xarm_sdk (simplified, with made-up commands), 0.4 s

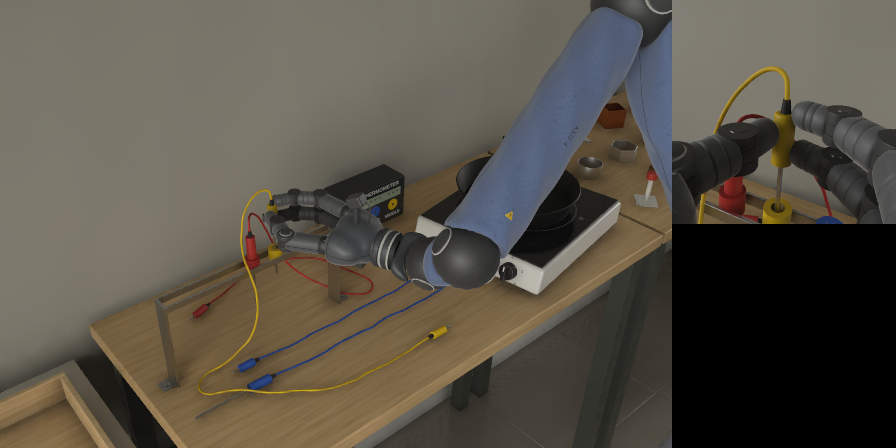R 769 33 1105, 100 9 3, 9 -100 3, 7, tips 0 -15 176, 15 15 178, -15 15 178. Base. Camera 127 800 1727, 48 -69 -54, -83 -56 -1
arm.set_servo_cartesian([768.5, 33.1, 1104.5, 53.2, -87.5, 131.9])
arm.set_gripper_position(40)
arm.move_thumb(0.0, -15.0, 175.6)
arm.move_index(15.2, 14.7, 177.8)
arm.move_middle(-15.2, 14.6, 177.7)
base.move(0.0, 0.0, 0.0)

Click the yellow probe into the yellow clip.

arm.set_servo_cartesian([769.6, 32.7, 1064.2, 61.6, -87.8, 123.3])
arm.set_gripper_position(0)
arm.move_thumb(0.0, 18.0, 156.6)
arm.move_index(15.2, -13.8, 163.3)
arm.move_middle(-15.2, -13.6, 163.6)
base.move(-0.1, -0.2, 0.0)
